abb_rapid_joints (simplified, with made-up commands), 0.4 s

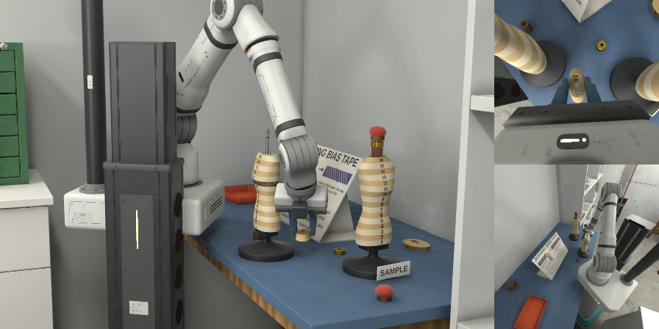R joints 131 40 110 29 56 27, -153 -377 86, 53 0 -85, 0 -100 0, 30. Torso joints 486. Base. Camera -1707 -550 495, 97 19 -17, 19 -98 1
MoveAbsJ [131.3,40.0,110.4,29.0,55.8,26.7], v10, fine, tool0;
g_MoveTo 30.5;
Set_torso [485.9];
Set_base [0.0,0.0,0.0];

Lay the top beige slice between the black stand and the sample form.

MoveAbsJ [131.9,47.5,110.0,32.7,49.0,22.9], v200, fine, tool0;
g_MoveTo 0.2;
Set_base [0.2,0.0,0.0];
